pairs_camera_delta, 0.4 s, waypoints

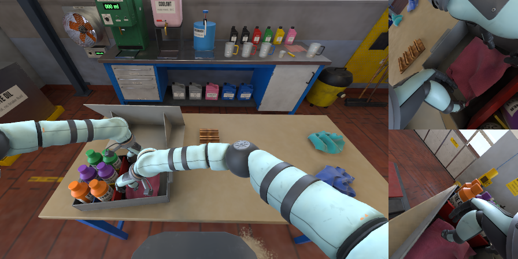R -254 235 579, -9 69 72, -99 0 -13, 29, tips 13 19 104, 18 60 105, 3 60 105. L -265 142 666, -43 65 63, -90 -23 -37, 30, tips 13 -18 105, 18 -60 105, 3 -60 105. Base. Head 0 45. Camera 1503, 0 -69 -72

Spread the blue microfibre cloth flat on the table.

R: position x=+49 y=-58 z=-56 rotation rx=+0.2 ry=+3.6 rz=-3.5 grip=+1 thumb thumb_x=+0 thumb_y=-1 thumb_z=+0 index index_x=+0 index_y=+1 index_z=+0 middle middle_x=+0 middle_y=+1 middle_z=+0 | L: position x=+48 y=-57 z=-53 rotation rx=+1.4 ry=+11.1 rz=-10.3 grip=+1 thumb thumb_x=+0 thumb_y=+1 thumb_z=+0 index index_x=+0 index_y=+0 index_z=+0 middle middle_x=+0 middle_y=+0 middle_z=+0 | base forward=+0 left=+0 turn_left=+0.0
